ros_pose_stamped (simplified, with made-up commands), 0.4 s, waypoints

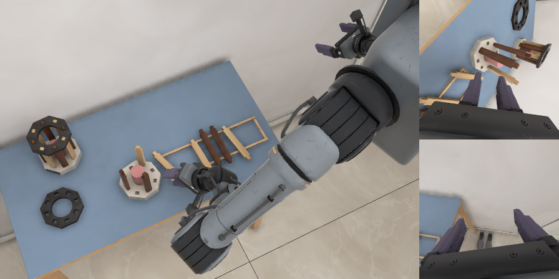R 317 -263 287, 77 -14 -62, -6 -99 15, 94. L 365 363 149, 68 23 -69, 64 27 72, 32. Base. Camera -79 687 1493, 30 -33 -90, -70 -71 2
right_pose: {position: {x: 0.3168, y: -0.2632, z: 0.2869}, orientation: {x: 0.901, y: 0.003, z: 0.425, w: 0.081}}
right_gripper: {position: 0.0940}
left_pose: {position: {x: 0.3654, y: 0.3633, z: 0.1492}, orientation: {x: 0.519, y: 0.760, z: 0.311, w: 0.236}}
left_gripper: {position: 0.0316}
base: {forward: 0.0000, left: 0.0000, turn_left: 0.000}

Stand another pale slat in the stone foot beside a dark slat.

right_pose: {position: {x: 0.3172, y: -0.2631, z: 0.2869}, orientation: {x: 0.901, y: 0.003, z: 0.426, w: 0.081}}
left_pose: {position: {x: 0.3646, y: 0.3435, z: 0.1317}, orientation: {x: 0.295, y: 0.867, z: 0.210, w: 0.343}}
base: {forward: 0.0003, left: 0.0000, turn_left: 0.000}
